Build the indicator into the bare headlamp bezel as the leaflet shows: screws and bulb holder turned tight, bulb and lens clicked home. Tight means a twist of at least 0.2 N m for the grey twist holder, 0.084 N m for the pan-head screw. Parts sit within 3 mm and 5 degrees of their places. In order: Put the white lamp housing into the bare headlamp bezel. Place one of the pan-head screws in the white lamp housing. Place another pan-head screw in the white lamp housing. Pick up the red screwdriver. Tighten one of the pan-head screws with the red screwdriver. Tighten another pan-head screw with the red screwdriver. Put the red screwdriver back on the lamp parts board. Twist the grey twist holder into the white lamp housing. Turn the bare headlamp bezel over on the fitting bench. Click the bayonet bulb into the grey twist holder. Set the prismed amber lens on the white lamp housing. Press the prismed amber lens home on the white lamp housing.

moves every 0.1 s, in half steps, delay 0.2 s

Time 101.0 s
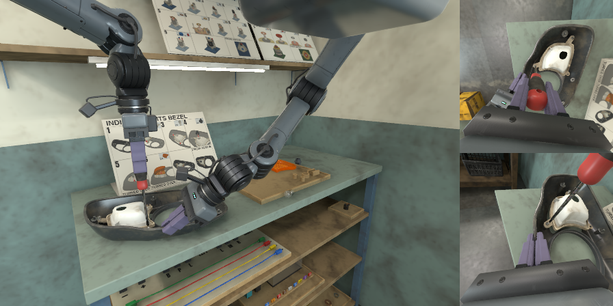C516 R460578380424565499467461586006e558503437 L446541385498600500444499583032e402443336

L502500500500398500500e500506500
L502502498500398500500e500488508
L500502500500404500500
L500502500500440500500
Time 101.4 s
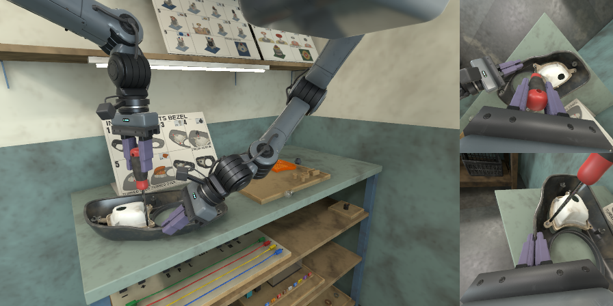C516 R460578380424565499467461586006e558503437 L447541385498600499402499519032e402443336

L502502500
L500500502500496500500e501494506
hold
hold
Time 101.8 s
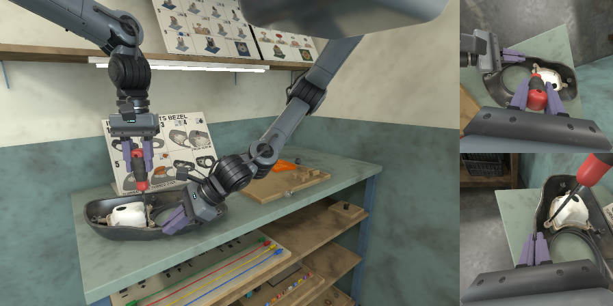C516 R460578380424565499467461586006e558503437 L447542385499600498400499492032e403443337

L502502498
L504506497
L504510499
L502510500498508500500
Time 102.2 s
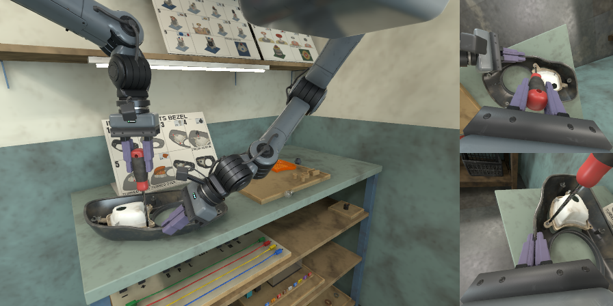C516 R460578380424565499467461586006e558503437 L447542385499600498400499492032e403443337

L500512498500544500500
L500512498500584500500
L500512498500602500500e498496500
L500512498500606500500e498494500
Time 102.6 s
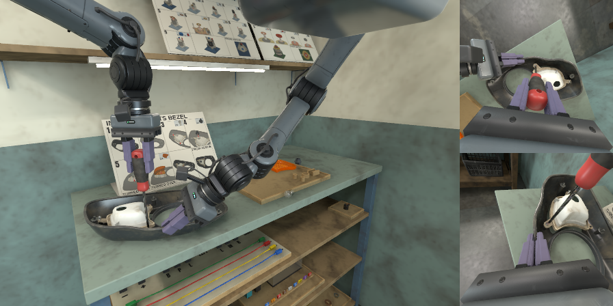C516 R460578380424565499467462586006e558502437 L447542385498600499406499534032e403443338

L498512498500606500500e500494502
L498512498500606502500e500496502
L498512498500608502500e500498500
L498512498500606502500e498494500
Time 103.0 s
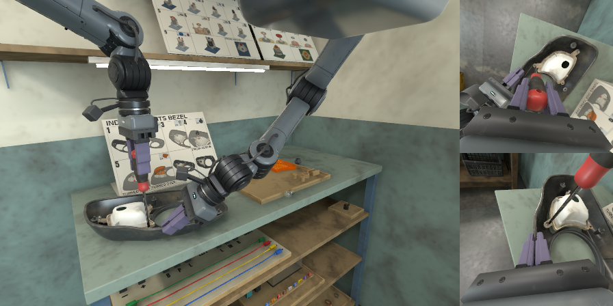C516 R460578380424565499467462586006e558503437 L447542385499600500450499587032e402441338

L498512498502606502500e502492502
L498512500502606502500
L498512500503606504500
L500512500503606504500
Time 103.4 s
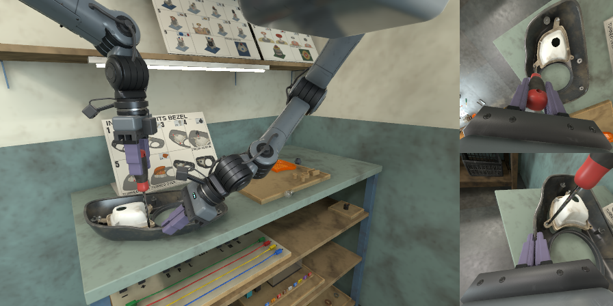C516 R460578380424565499467462586006e558502437 L446542385501600502528498596032e402438337

L500512502503608504500e502494510
L500512502502608502500e500492508
L500512502502606502500e502494508
L502512500502606502500e500494508
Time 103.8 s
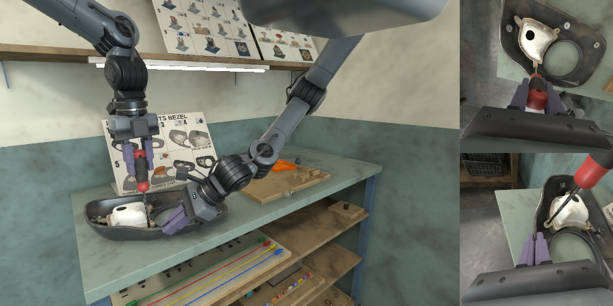C516 R460578380424565499467462586006e558503438 L447542386502600501589498546032e402436338

L502512500502606502500e499500506
L502512500502606500500e500512498
L502512500502608500500
L502512498502606500500
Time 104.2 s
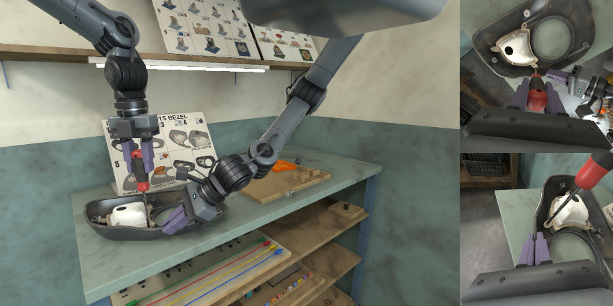C516 R460578380424565499467462586006e558503437 L447542386503600500591497460032e402435339

L502512498502606500500
Re498500500 L502512498502606500500e501510504
L502512498502606502500e503514504
L502512498502600502500e502506508
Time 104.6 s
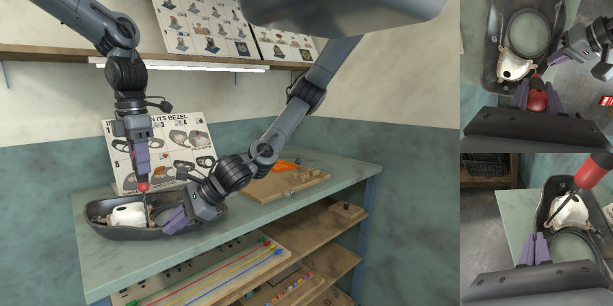C516 R460578380424565499467462586006e558503437 L447542386503600498535497406032e403435341

L500512498502562500500e501500506
L500512500502522500500
hold
hold
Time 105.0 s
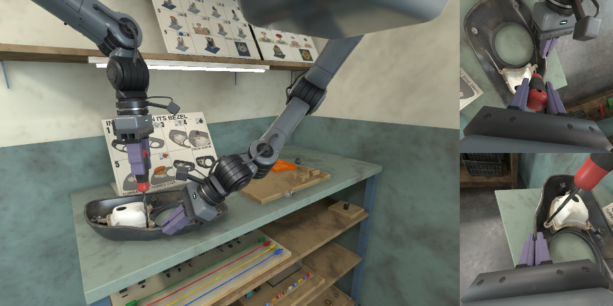C516 R460578380424565499467462586006e558503437 L447542386503600497498497400032e403434342

L500510500502488502500
L500508500502480502500
L500502500502484502500
L500496500502486502500
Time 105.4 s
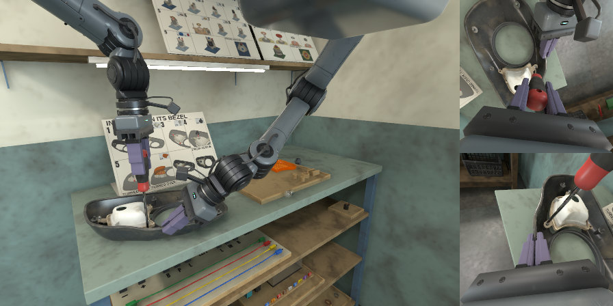C516 R460578380424565499467462586006e558503437 L447542386503600497505497400032e403435341

L498492500500456500500
L496492501500418500500
L496496501500400500500
L498500500500398500500e497510484
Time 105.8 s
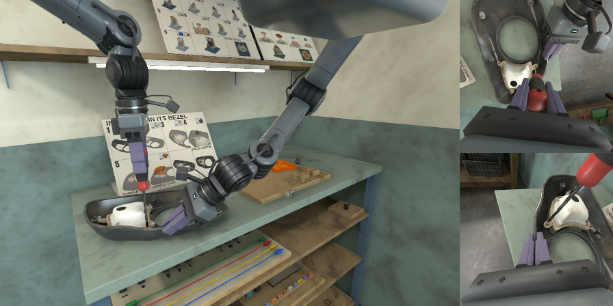C516 R460578380424565499467461586006e558503437 L447541386503600499539498408032e402436339

L500500500500398500500
L500500500500398500500
L500500502500398500500e498508492
L500500500500398500500
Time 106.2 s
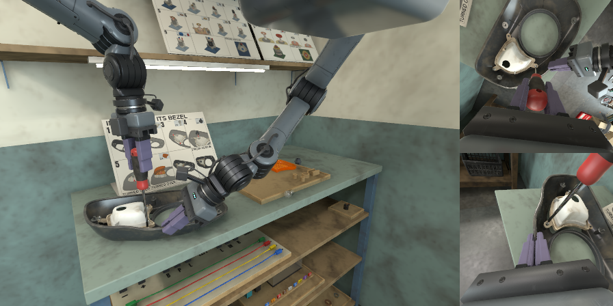C516 R460578380424565499467461586006e558503437 L447541386503600501593498462032e402438336

L500500500500398500500
L500500500498396500500e500506502
L500500500498396500500
L498500502500398502500
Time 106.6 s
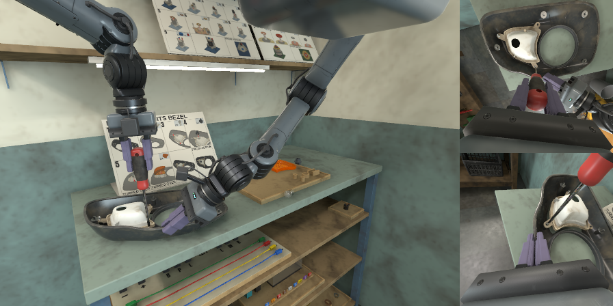C516 R460578380424565499467461586006e558503437 L447541385501600502592498539032e402440335

L500500500500398500500e500504502
L500500500500396500500
L498500500500396500500
L500500500500398500500
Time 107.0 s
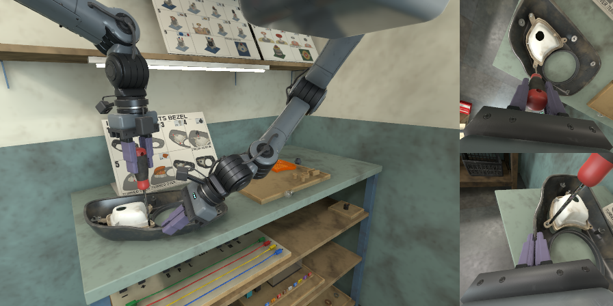C516 R460578380424565499467461586006e558503437 L447541386499600502528498596032e402441335

L500500500498398500500
L500500500498396500500e500504508
L500500500500396500500
L500500500500398500500
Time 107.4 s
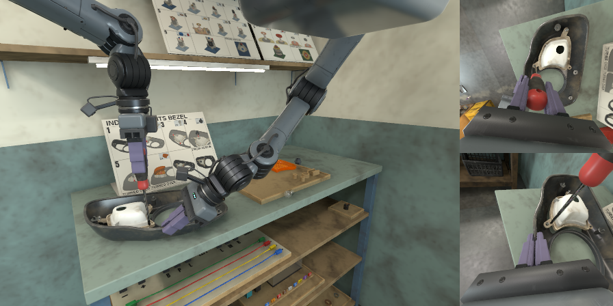C516 R460578380424565499467461586006e558503437 L446541386498600500452499588032e402444336

L500500498500398500500e501496506
L500500498500396500500e502486512
L500500500500396500500
L502502500500404500500e500502502
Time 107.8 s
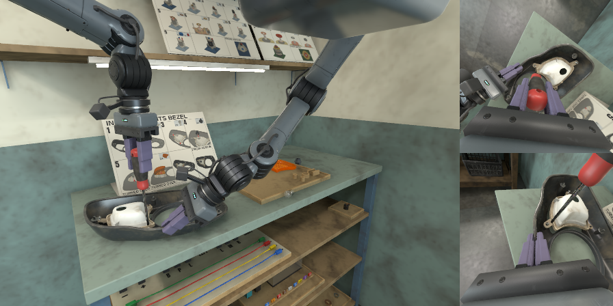C516 R460578380424565499467461586006e558503437 L446541385498600499407498538032e403443337

L502504500500442500500
L500500502500480500500
hold
hold
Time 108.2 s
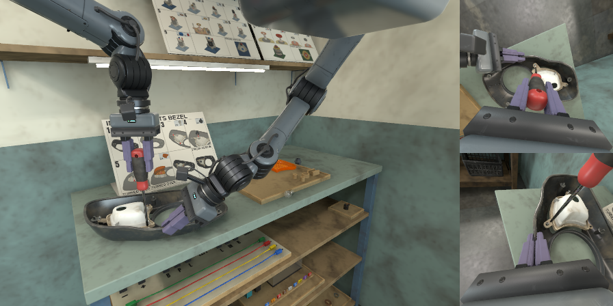C516 R460578380424565499467461586006e558503437 L447542385499600498400498492032e403444337

L502504498498500498500
L503506495
L504510497
L502512500500506500500
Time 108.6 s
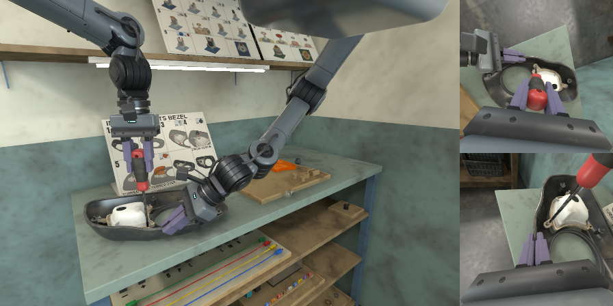C516 R460578380424565499467461586006e558503437 L447542385499600497400499492032e403444338

L500512498500534498500
L500512498500564500500
L500512498500576500500
L500512498500580500500e501498506
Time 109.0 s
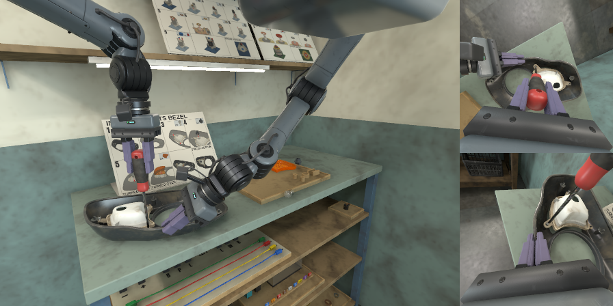C516 R460578380424565499467462586006e558503437 L447542385498600497403499524032e403444338

L499512496500580500500e498494502
L499512496500574500500e501496504
L499512496500546502500
L500512498500518502500
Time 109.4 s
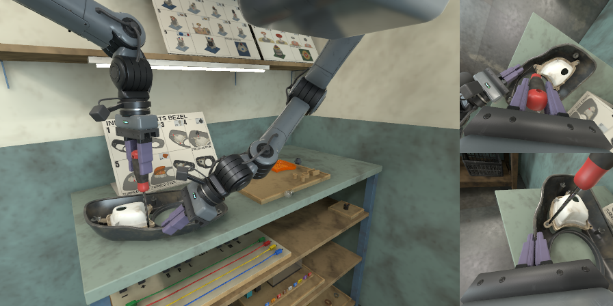C516 R460578380424565499467462586006e558503437 L447543385498600498427500568032e403442339

hold
hold
L499510496500488502500
L499508496500478502500
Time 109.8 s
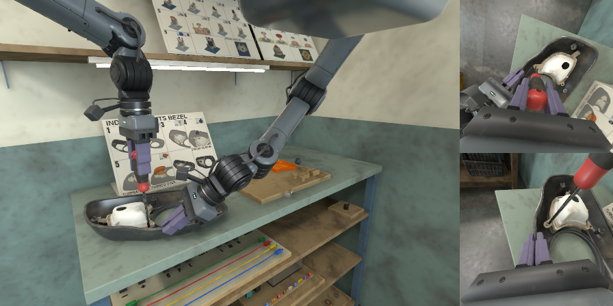C516 R460578380424565499467462586006e558503437 L447543385498600498433500574032e403442339

L500502498500484502500
L500496498
L498496500498498500500
L499496504
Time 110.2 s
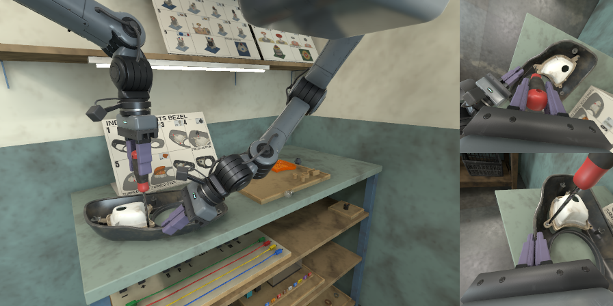C516 R460578380424565499467461586006e558503437 L447542385497600498425499566032e403442338

L499498504500500500500
hold
hold
hold
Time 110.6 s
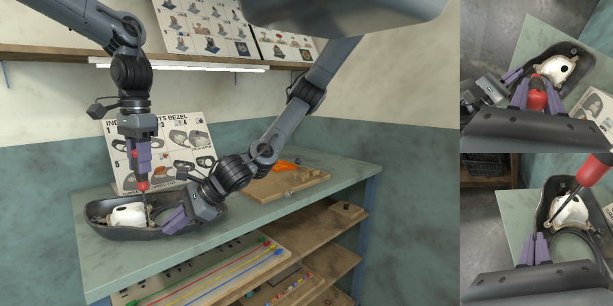C516 R460578380424565499467462586006e558503437 L447542385497600498425499566032e403442339

L502502498
L503506495
L503510495
L502512500500506500500
L498508500500534500500
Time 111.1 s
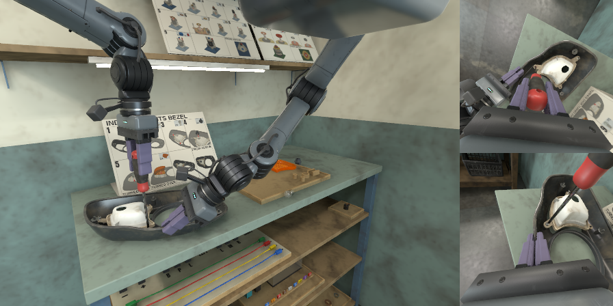C516 R460578380424565499467461586006e558503437 L447543385497600498425499566032e403443339

L498506500500564500500
L500506500502576500500e500494498
L500506502500580500500
L500506502500580500500
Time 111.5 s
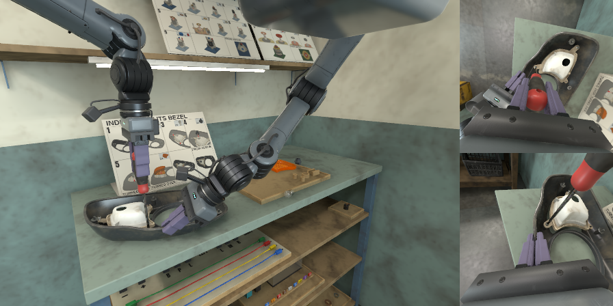C516 R460578380424565499467462586006e558503437 L447543385497600499463500593032e403442339

L500506500502574500500
L500506500502548500500
hold
hold
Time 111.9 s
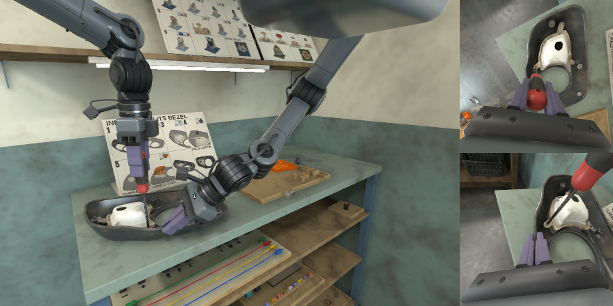C516 R460578380424565499467462586006e558503437 L447543385497600501505499600032e403441338

hold
L500506502502544500500e500490502
L498506502502586500500
L501506504502600500500
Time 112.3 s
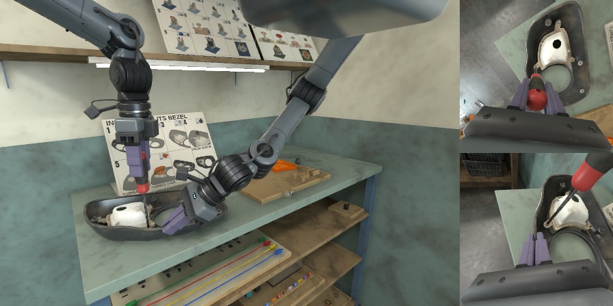C516 R460578380424565499467462586006e558503437 L447543385497600501519500598032e403440339

L501506504502602500500
L503506504502604500500
L502506502502604500500e500490500
L502506502502604500500
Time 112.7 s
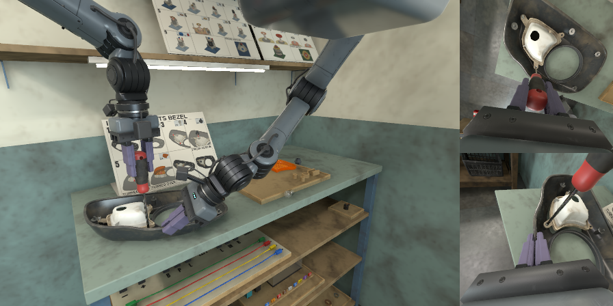C516 R460578380424565499467462586006e558503437 L446543386499600502582499558032e402438338

L502506502502604500500
L502506502502602500500e499490504
Re498500498 L502506502502602500500e500500500
L502506502502604500500
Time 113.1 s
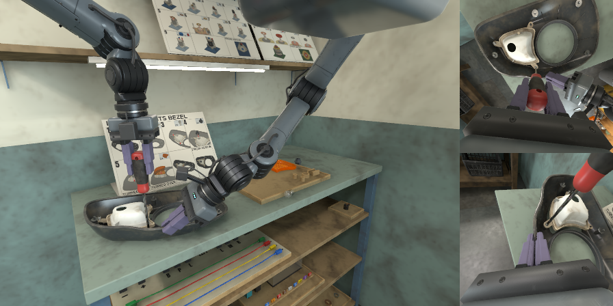C516 R460578380424565499467462586006e558503437 L447543386502600502599499484032e402435339

L504506499502604500500
L502506500502602500500
L502506500502602500500
Re498500498 L502506500502604500500e500512500
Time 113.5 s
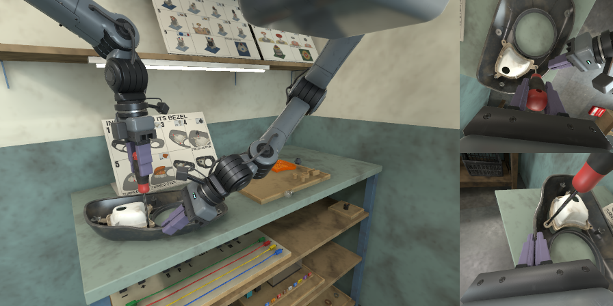C516 R460578380424565499467462586006e558503437 L447543386503600500559498419032e403435340

L502506500502596500500
L502506500502560500500
hold
L500506502502504500500
